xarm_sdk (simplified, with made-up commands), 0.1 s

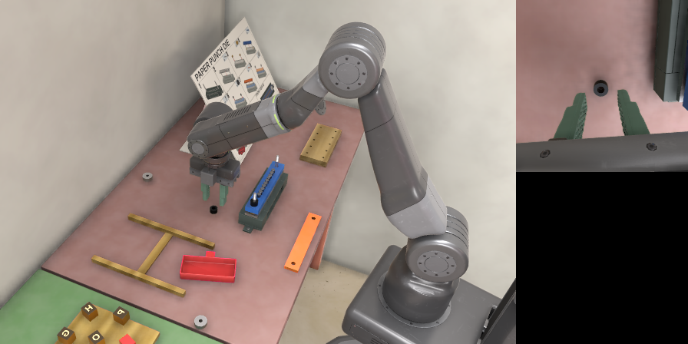R 571 87 49, 0 0 -100, -97 -23 0, 35. Base. Camera 18 801 908, 40 -65 -65, -82 -57 7
arm.set_servo_cartesian([570.9, 86.9, 49.5, 179.8, -0.1, -76.9])
arm.set_gripper_position(270)
base.move(0.0, 0.0, 0.0)

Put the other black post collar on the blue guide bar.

arm.set_servo_cartesian([572.3, 87.8, 44.3, 180.0, -0.1, -76.9])
base.move(-0.1, -0.1, 0.0)
